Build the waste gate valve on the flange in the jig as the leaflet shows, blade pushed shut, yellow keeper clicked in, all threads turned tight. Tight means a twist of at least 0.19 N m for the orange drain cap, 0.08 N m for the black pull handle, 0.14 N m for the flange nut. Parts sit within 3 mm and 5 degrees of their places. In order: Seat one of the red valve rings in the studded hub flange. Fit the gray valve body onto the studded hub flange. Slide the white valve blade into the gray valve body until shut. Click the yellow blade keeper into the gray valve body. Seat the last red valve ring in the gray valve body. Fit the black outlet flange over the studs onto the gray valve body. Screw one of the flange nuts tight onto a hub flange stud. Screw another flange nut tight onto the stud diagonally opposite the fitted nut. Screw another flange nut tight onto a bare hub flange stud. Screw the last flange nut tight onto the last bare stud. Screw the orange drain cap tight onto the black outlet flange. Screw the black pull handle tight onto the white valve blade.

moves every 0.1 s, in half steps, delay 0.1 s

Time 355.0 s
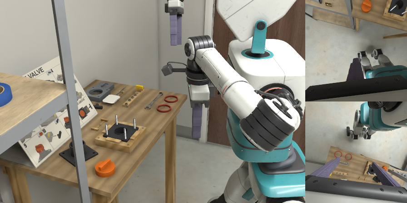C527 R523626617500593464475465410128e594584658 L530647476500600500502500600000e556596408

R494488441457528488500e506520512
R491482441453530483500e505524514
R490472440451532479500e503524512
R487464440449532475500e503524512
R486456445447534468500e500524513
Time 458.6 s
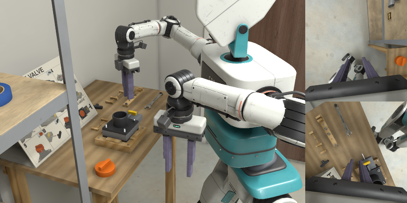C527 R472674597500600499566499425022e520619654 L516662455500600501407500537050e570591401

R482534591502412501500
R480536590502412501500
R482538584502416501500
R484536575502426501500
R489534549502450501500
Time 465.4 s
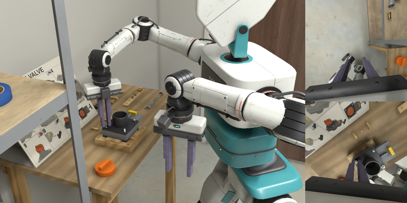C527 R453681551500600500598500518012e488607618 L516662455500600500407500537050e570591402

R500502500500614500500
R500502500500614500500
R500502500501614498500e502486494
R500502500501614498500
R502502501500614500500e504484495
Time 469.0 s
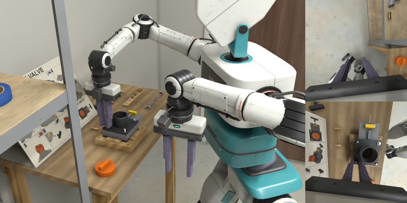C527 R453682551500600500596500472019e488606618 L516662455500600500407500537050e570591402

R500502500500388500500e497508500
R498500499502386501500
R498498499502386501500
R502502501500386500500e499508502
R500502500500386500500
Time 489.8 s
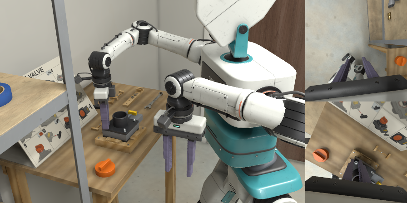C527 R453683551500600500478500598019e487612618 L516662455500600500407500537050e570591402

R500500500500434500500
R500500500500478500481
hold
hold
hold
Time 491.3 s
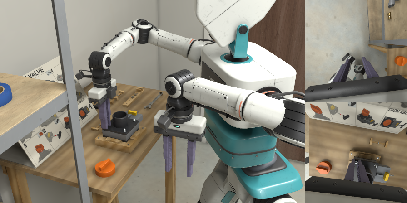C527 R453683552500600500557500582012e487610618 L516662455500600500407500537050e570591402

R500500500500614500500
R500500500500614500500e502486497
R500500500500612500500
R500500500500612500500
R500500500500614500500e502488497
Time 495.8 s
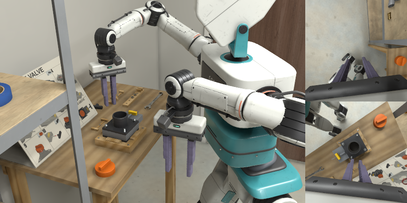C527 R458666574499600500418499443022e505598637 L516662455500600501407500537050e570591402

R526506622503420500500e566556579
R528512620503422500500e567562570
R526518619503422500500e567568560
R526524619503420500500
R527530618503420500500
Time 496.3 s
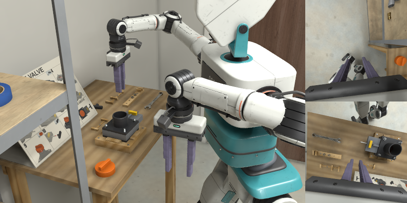C527 R465669607499600499479499402022e525617656 L516662455500600501407500537050e570591401

R526538616503422500500
R524546612503422500500
R520554600504426498500
R518558583503436500500
R511552553503458500500
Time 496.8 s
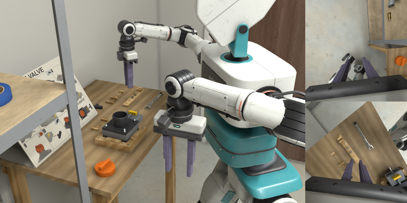C527 R472681636500600499550499413022e541634662 L516662455500600501407500537050e570591402

R505540524503480500500
R501522508503492500500
hold
hold
hold
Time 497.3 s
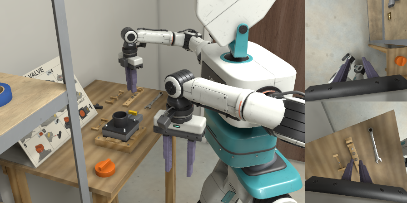C527 R473688641500600500562500422022e543636662 L516662455500600500407500537050e570591402

hold
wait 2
R498518499500496500500
R498534499500492500500
R500540500
R500536500
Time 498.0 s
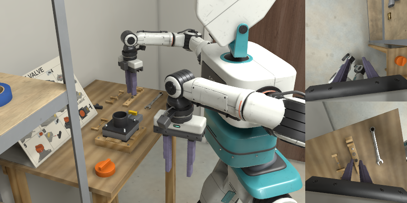C527 R473694641500600500565500424022e544636662 L516662455500600500407500537050e570591402

R500520500
hold
R500500500
R500500500500498500478
hold
hold
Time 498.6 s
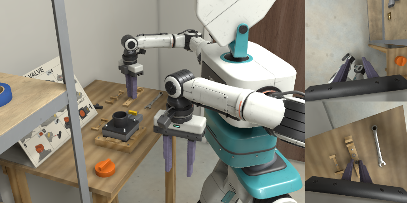C527 R473697641500600500565500424018e544636662 L516662455500600500407500537050e570591402

hold
hold
hold
R500480500
R498460493500496500500
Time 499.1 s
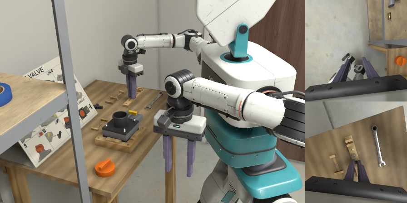C527 R473695641500600500565500424012e544636662 L516662455500600500407500537050e570591402

R493448465500468500500
R489442434500436500500
R486442412500418500500
R484448401500410500500
R483452395498406499500
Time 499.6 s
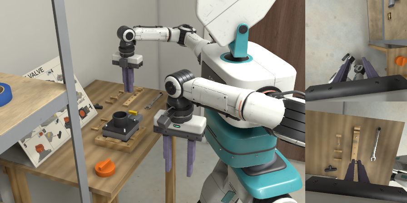C527 R470680622500600501597501474012e533627660 L516662455500600500407500537050e569591402

R483456392498406499500
R481460391498406499500
R481464391497406500500e433436455
R481468388497408500500e435440449
R481470388499408502500e433450440
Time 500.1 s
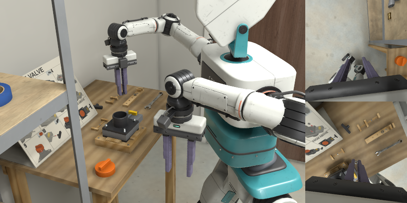C527 R465669592500600501580499560012e513610648 L516662455500600500407500537050e569591402

R483482392499412502500e436460435
R485492404497420500500e445472439
R487506433497444500500e462486457
R492518464497470500500
R498514486499488502500
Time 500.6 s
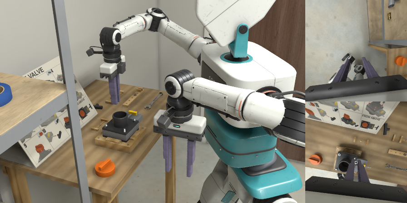C527 R461669570500600500530500596012e500603634 L516662455500600500407500537050e569591402

R500504497
R500500500500500500500
hold
hold
hold
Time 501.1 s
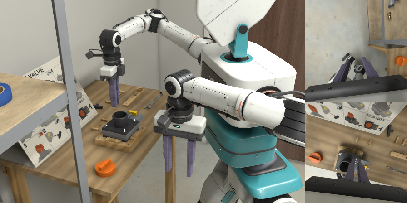C527 R461669570500600500528500596012e500604634 L516662455500600500407500537050e570591402

hold
R502516501
R502534501
R500542503
R500538503
R502530501
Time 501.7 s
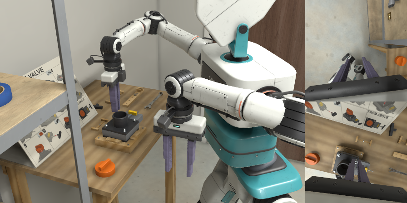C527 R461677570500600500528500596012e499607635 L516662455500600500407500537050e570591402

R500520500
R500516500
R500514500
R500508500
hold
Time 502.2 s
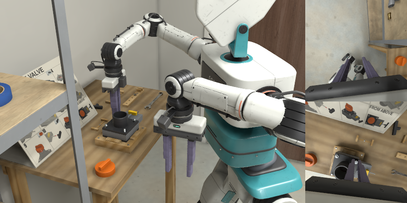C527 R462681570500600500528500596012e499608635 L516662455500600500407500537050e570591402

hold
R499502502500548500500e501494498
R499502502500598500500
R499502502500614500500e502488497
R500502503500614500500
R500502503500614500500
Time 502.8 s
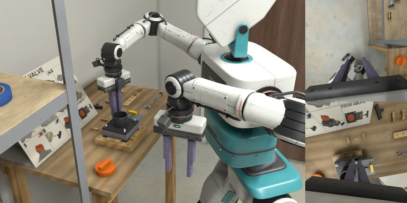C527 R462681570500600500583500556012e499606635 L516662455500600500407500537050e570591402

R500502503500616500500e503490500
R500502503500616500500
R500502503500614500500e501488496
R500502503500614500500
R500502503500616500500
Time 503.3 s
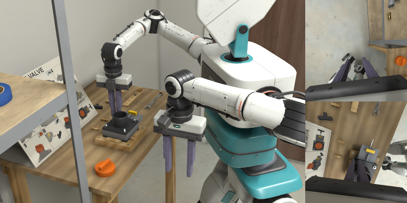C527 R461681570500600500588500453012e500604634 L516662455500600500407500537050e569591402

R500502503501616498500e500488493
R502502501501614498500
R502502501500614500500e504484495
R502502501500614500500e500500500
R502502501500614500500
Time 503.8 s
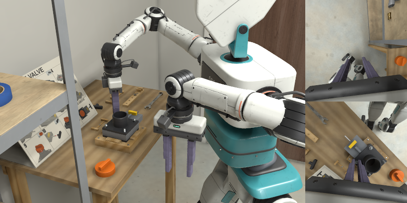C527 R461681570500600500498500400012e500601633 L516662455500600500407500537050e570591402

R502502501500616500500
R502502501500614500500
R502502501500614500500
R502502501500614500500e499506502
R500502500500606500500
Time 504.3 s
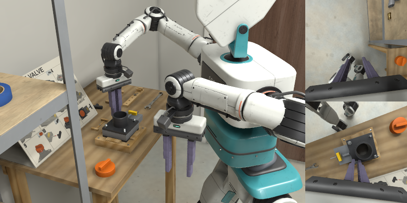C527 R461681570500600500410500456012e500602633 L516662455500600500407500537050e570591402

R500502500500566500500
R500502500500524500500
hold
hold
R500502500500498500510
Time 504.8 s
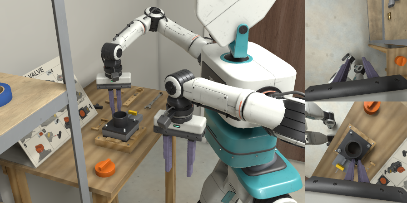C527 R461682570500600500400500495012e500602633 L516662455500600500407500537050e570591402

R500502500500498500507
hold
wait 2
R500500500
R500500500500492500500
R500500500500452500500
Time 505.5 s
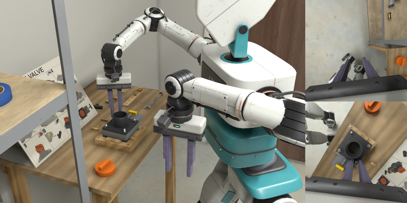C527 R462682570500600500400500493019e500602633 L516662455500600500407500537050e570591402

R500500500500408500500e500504503
R500500500500388500500
R500498500500386500500
R500500500500386500500e499506502
R500500500500386500500
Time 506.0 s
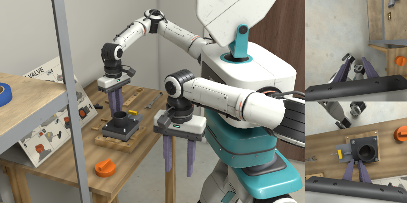C527 R462682570500600500452500412019e500604634 L516662455500600500407500537050e570591402

R500500500500386500500
R500502500500386500500
R500502500501386498500e497506500
R500500500500386500500
R500498500500386500500
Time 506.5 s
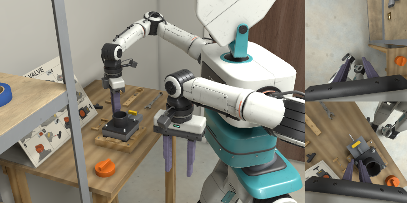C527 R462682570500600500556500417019e499607635 L516662455500600500407500537050e570591402

R500500500500386500500e498504499
R499502502500386500500
R500500500500386500500
R500500500500386500500e499506502
R500500500500386500500
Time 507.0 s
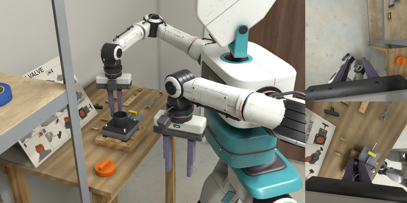C527 R462682570500600500599500511019e499609635 L516662455500600500407500537050e570591402

R498500499499386502500
R500500500499386502500e500502500
R500500500500386500500
R500500500500386500500
R500502500500386500500e500506503
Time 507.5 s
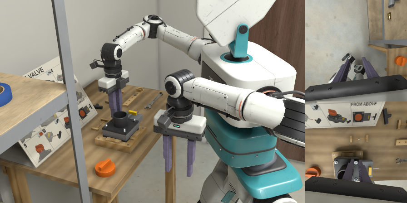C527 R462682570500600500536500593019e498611635 L516662455500600500407500537050e570591402

R500500500500386500500
R500500500500386500500
R500502500500394500500e500504503
R500500500500436500500
R500498500500478500481
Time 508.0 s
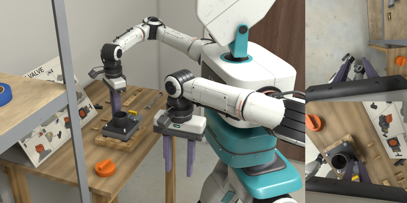C527 R461682570500600500447500585019e498612635 L516662455500600500407500537050e570591402

hold
hold
hold
hold
hold
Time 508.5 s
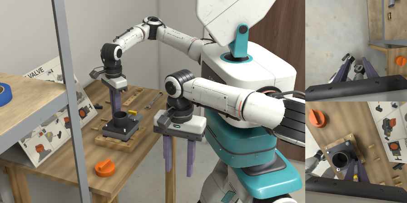C527 R462682570500600500445500584012e498612635 L516662455500600500407500537050e570591402

R500500500500508500500
R500500500500548500500
R500500500500592500500
R500502500500610500500e501492498
R499502502500614500500
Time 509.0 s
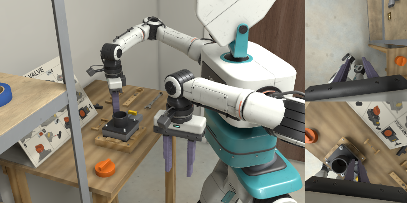C527 R462682570500600500500500600012e498612635 L516662455500600500407500537050e570591402

R499502502500614500500
R499502502502614501500e503492502
R500500503502614501500
R500500503500614500500
R500500503500614500500e503490500
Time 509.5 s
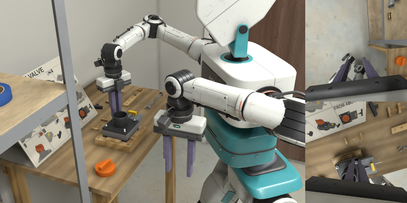C527 R461682570500600499589500546012e499611636 L516662455500600501407500537050e570591402

R500500503503614500500
R500500503501614498500
R500500503500614500500e501494498
R500500503500614500500
R500500503501614498500e501488496
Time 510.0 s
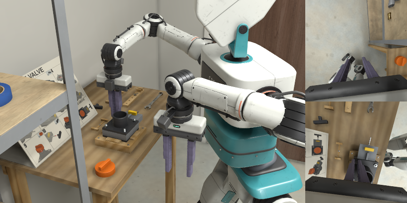C527 R461682570500600499582500442012e499608635 L516662455500600500407500537050e570591402

R502500501501614498500
R502500501500614500500
R502500501500614500500e503490500
R502500501501614498500
R502500501501614498500e503488500
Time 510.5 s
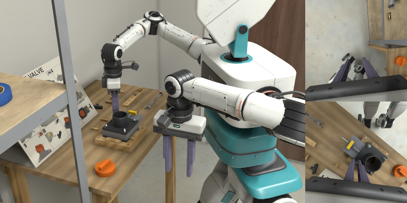C527 R461682570500600500486500401012e499606634 L516662455500600500407500537050e570591402

R502500501500614500500
R502500501500614500500e502488497
R502500501500614500500
R502500501500614500500
R502500501500606500500e502488497
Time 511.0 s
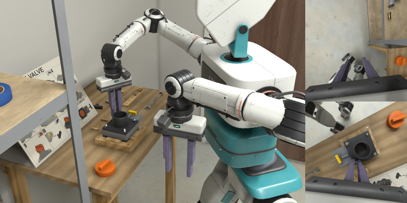C527 R461682570500600500406500467012e500603634 L516662455500600500407500537050e570591402

R502500501500564500500
R500500500500522500500
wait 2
R500500500500500500510
R502500501500500500507
hold
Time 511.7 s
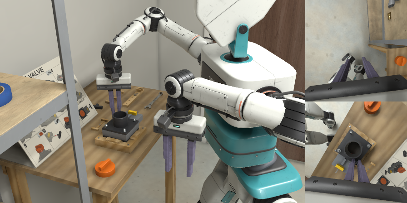C527 R461682570500600500400500495012e500602633 L516662455500600500407500537050e570591402

hold
R500500500500490500500
R498500499500450500500
R498500499500410500500
R500500500500390500500e499508502
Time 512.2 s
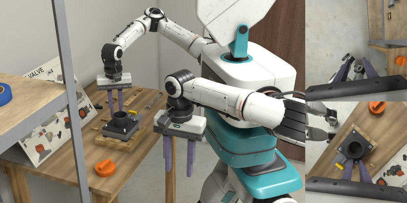C527 R461682570500600500405500469022e500604634 L516662455500600500407500537050e570591402

R500500500500386500500
R500500500500386500500
R500500500500386500500e499506502
R500500500500386500500
R500500500500386500500
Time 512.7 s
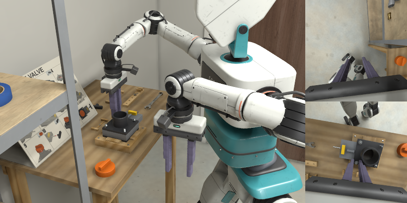C527 R461682570500600500483500402019e499606635 L516662455500600500407500537050e570591402

R502502501501386498500e497506500
R500500500500386500500
R498500499500386500500
R500500500500386500500e498506499
R500500500500386500500
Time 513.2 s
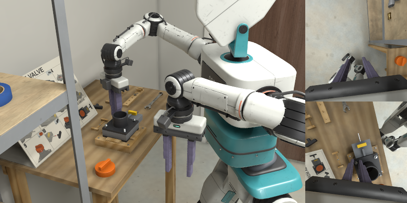C527 R461682570500600500579500439019e499608635 L516662455500600500407500537050e570591402

R500500500500386500500
R500500500500386500500e499504502
R500500500500386500500
R500500500499386502500
R500500500499386502500e502506504
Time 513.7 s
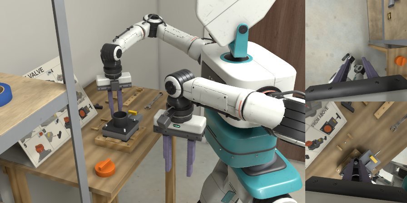C527 R461682570500600500591500542019e498611635 L516662455500600500407500537050e570591402

R500500500500386500500
R500500500500386500500
R500500500500386500500e498504499
R500500500500386500500
R500500500500386500500
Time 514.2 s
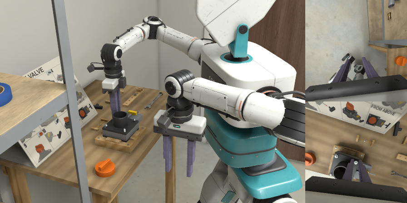C527 R462682570500600500504500600019e498612635 L516662455500600500407500537050e570591402

R500500500500396500500e502502504
R500500500500436500500
R500500500500478500481
R500500500500496500500
R500500500
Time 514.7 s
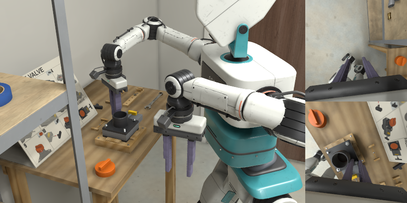C527 R461682570500600500445500584017e498612635 L516662455500600500407500537050e570591402

hold
R500500500500508500500
R500500500500550500500
R500500500500592500500
R500500500500610500500e501490498
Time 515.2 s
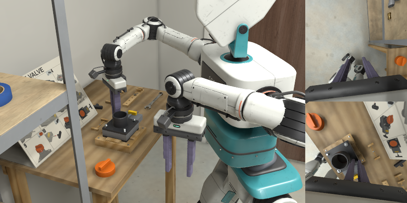C527 R462682570500600500469500595012e498613635 L516662455500600500407500537050e570591402

R499500502500614500500
R499500502500614500500
R499500502500614500500e501492498
R499500502500614500500
R500500503502614501500
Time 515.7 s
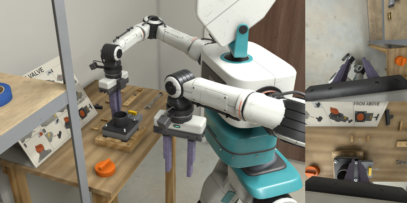C527 R461682570500600500569500572012e498610635 L516662455500600500407500537050e570591402

R500500503502614501500e501492498
R500500503500614500500
R500500503500614500500
R500500503500614500500e503490500
R500500503501614498500
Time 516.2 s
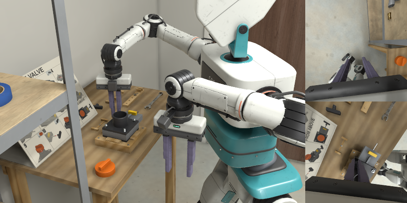C527 R461682570500600499596500472012e499609635 L516662455500600500407500537050e570591402

R502500501501614498500
R503500502501614498500e503490500
R503500502500614500500
R503500502500614500500
R502500501501614498500e501488496
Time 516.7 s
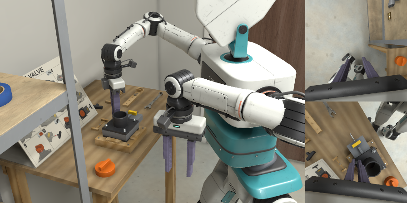C527 R461682570499600500519500402012e499607635 L516662455500600500407500537050e570591402

R502500501501614498500
R502500501500614500500
R502500501500614500500e502486497
R502500501500614500500
R503500500500614500500
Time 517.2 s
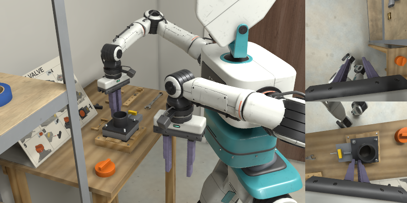C527 R461683570500600500422500438012e499604634 L516662455500600500407500537050e570591402

R503500500500606500500e503492500
R502500501500564500500
R500500500500522500500
hold
hold
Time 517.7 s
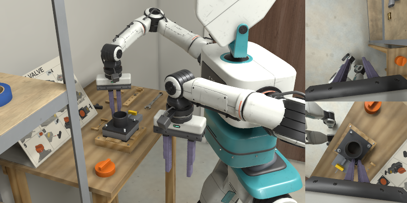C527 R461683570500600500400500495012e500603633 L516662455500600500407500537050e570591402

R500500500500498500510
R500500500500500500507
R500500500500500500500
hold
R500500500500492500500
R500500500500452500500
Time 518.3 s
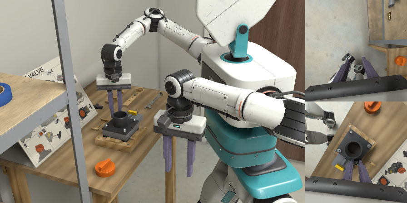C527 R461683570500600500400500493019e500603633 L516662455500600500407500537050e570591402

R500500500500408500500e500504503
R500500500500390500500
R500500500500386500500
R500500500500386500500e499508502
R500500500500386500500
